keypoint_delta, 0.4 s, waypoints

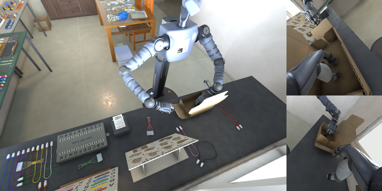R 210 918 537, 26 96 2, 96 -26 9, 63, tips 15 9 124, 24 87 126, 6 86 125, -10 40 66, -21 39 60. L 529 994 667, 0 100 -1, 88 0 47, 27, tips 15 -25 125, 24 -67 126, 6 -67 125, -10 -40 66, -21 -39 59. Base. Camera 1012, 2 80 60, 100 -2 0

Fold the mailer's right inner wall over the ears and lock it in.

R482560498547497505530475502t500501500i500497500m500498500r500500500l500500500 L501517501487500495513500509t497492498i500497501r500500500l500500500 B500500500
